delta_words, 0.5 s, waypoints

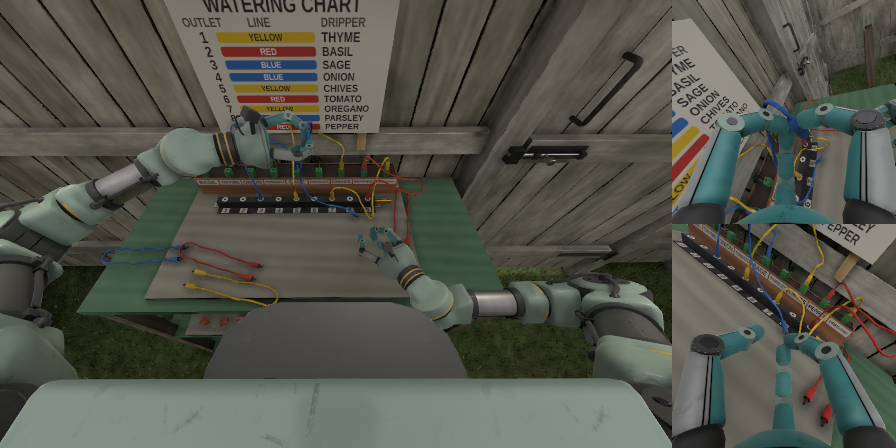R 103 517 354, -43 21 88, 90 8 42, 17, tips 0 -34 147, 7 4 147, -7 3 146. L -55 272 437, 92 10 38, 38 -5 -92, 7, tips 0 24 131, 5 1 132, -5 0 131. Base. Head 0 53. Camera 632, 0 80 60, 100 0 0

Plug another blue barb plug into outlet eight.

R down 6 near 9 tipaway 1 ccw 2 close 1t500500500i500500500m501500499 L right 30 up 79 near 30 tipaway 3 cw 10 tipleft 5 open 13t500487494i477510475m524510475 B500500500 E500500
